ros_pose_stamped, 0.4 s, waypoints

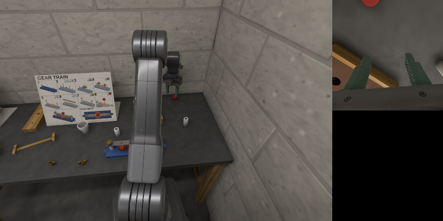R 643 -272 132, 0 0 -100, -72 -70 0, 54. Base. Camera -88 -24 705, 70 -20 -69, -27 -96 0
pose: {position: {x: 0.6428, y: -0.2718, z: 0.1321}, orientation: {x: 0.921, y: -0.390, z: -0.003, w: 0.000}}
gripper: {position: 0.0538}
base: {forward: 0.0000, left: 0.0000, turn_left: 0.000}

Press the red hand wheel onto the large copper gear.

pose: {position: {x: 0.7169, y: -0.3167, z: 0.1128}, orientation: {x: 0.991, y: -0.133, z: 0.001, w: -0.001}}
base: {forward: 0.0000, left: 0.0001, turn_left: 0.000}
